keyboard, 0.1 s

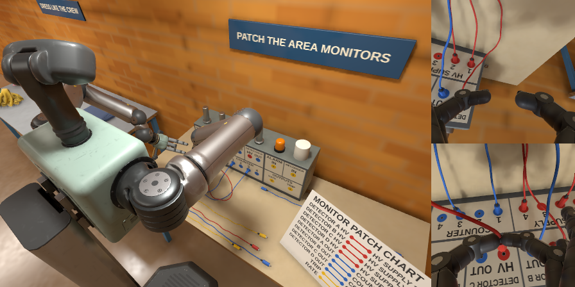R -60 894 836, 29 82 50, -81 -6 58, 0, tips 0 -13 131, 23 78 145, 0 5 133, -23 78 145. L -327 859 936, 24 82 52, -93 5 35, 27, tips 0 23 129, 23 -100 131, 0 -22 130, -23 -103 129. Base. Camera 1071, -6 68 73, 100 9 0

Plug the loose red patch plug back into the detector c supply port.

R> d4 f4 w6 x1
